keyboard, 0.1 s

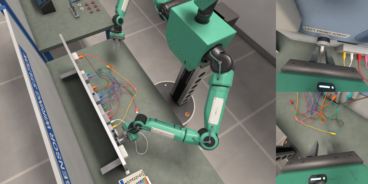R -139 1038 965, -9 82 -57, -99 0 15, 27. L -63 1101 256, -52 81 -28, -49 -1 87, 24. Base. Camera 1216, 3 88 48, 100 -3 0

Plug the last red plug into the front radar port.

L> d3 r3 w2
